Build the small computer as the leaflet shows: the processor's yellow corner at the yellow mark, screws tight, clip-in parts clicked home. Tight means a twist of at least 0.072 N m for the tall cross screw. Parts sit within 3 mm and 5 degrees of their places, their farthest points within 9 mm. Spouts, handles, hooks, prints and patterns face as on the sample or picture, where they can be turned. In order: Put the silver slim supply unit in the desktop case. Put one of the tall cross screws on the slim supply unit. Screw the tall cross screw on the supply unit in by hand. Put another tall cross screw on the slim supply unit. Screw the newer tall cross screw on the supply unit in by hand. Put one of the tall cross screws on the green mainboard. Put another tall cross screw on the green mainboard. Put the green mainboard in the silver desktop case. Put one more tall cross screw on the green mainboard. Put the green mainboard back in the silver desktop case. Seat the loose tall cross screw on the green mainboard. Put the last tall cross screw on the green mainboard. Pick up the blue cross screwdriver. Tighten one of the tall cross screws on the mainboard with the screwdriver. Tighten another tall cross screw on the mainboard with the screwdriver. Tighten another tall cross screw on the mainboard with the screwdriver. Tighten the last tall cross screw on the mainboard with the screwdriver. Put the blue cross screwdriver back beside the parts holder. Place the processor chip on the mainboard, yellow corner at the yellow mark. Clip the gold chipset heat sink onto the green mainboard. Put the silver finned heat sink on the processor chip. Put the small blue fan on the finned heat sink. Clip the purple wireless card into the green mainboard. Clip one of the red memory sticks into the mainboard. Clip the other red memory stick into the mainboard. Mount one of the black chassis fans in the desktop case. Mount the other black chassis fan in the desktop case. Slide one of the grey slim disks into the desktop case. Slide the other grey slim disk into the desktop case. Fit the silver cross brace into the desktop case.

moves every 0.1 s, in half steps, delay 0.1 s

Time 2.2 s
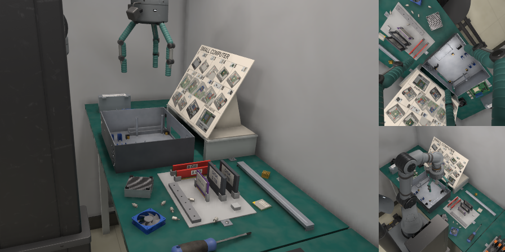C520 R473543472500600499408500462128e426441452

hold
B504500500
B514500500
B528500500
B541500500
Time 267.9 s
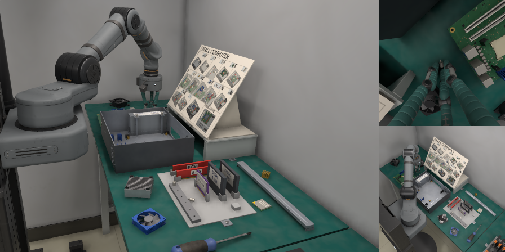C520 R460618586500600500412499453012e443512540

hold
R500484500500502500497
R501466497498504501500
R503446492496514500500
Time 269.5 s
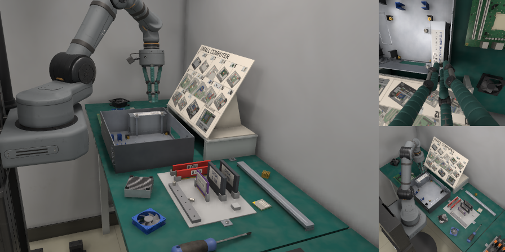C520 R467587553508598481411516543011e437490521

R525488376488570477500
R526492371490572474500
R526494367491572471500
R526494367491570467500
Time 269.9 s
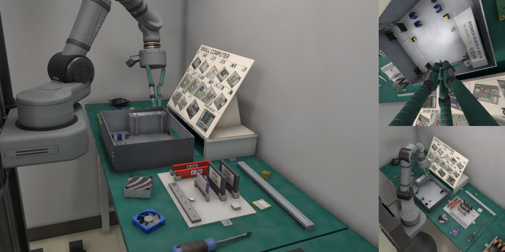C520 R473584527512595470448531579011e434483509

R527494368493568466500
R527496368494568464500
R527496368494566464500
R525502376494562464500e498498473
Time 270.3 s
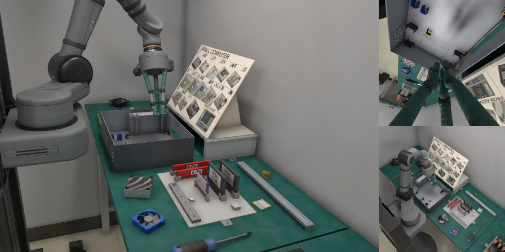C520 R479583499517590460502540591011e432479499

R524510387496558463500
R515522410495548467500
R512530435498538473500
R508536460498528479500
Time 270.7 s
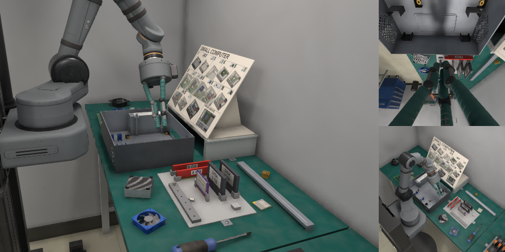C520 R483585476520585451549535580011e433479494

R503536480498520486500
R501524493499510492500
hold
hold
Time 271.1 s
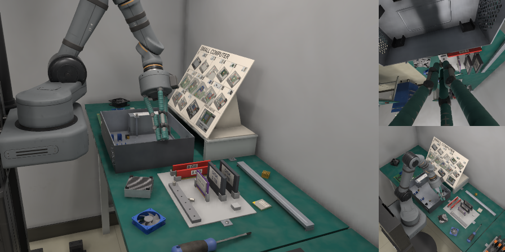C520 R485591470521582447564529571011e439482495

hold
R498512505
R497520508
R496514510499498498500
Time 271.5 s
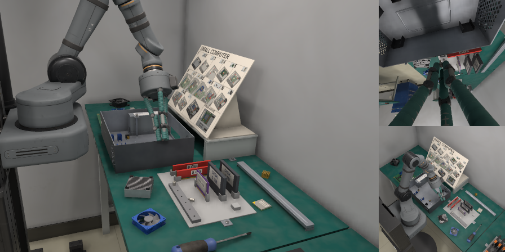C520 R484592471522582447564529571011e439483496

R496502510
R497496508505500502500
R499496507510500504500
R499496507521500509500
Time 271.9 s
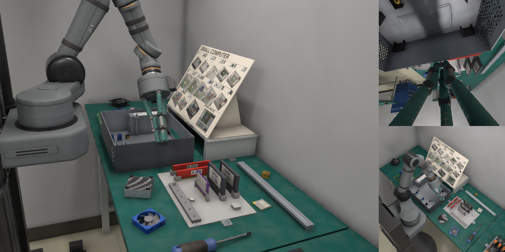C520 R484593472522582448564528572011e439483497

R498496505531500513500
R498498505539500517500
R500500506541500516500
R500500506533500513500
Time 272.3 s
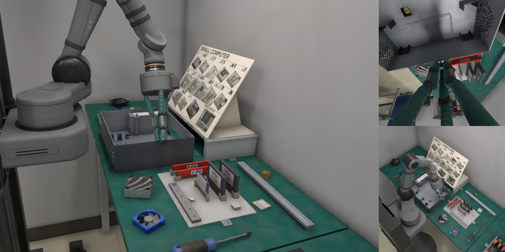C520 R483593473514593466562519576012e437479488

R500500506523500508507
R500500504513500506500
hold
hold
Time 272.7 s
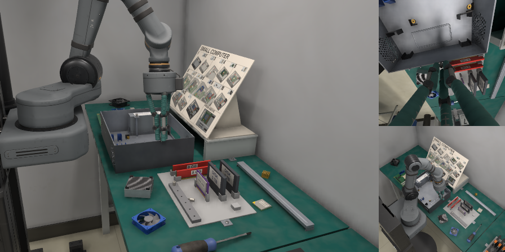C520 R483593474507598483561509579012e439477482

hold
hold
hold
R499490498
R499480498
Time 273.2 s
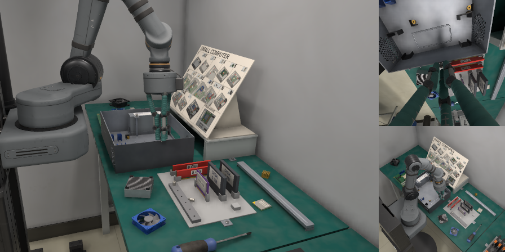C520 R483593474507598484561509579012e439477482

R497470508
R492468523501500502500
R483476554503500501500e466500518
R471486583503500503500
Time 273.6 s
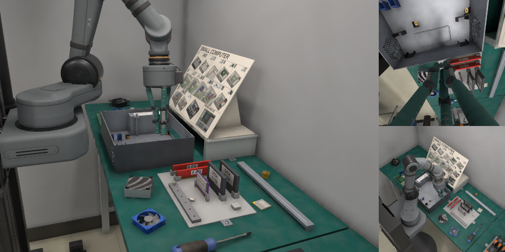C520 R482587476507599484561509579012e434476482

R462496608503500503500
R459502622505500502500
R457504629507500501500
R455504630510500503500
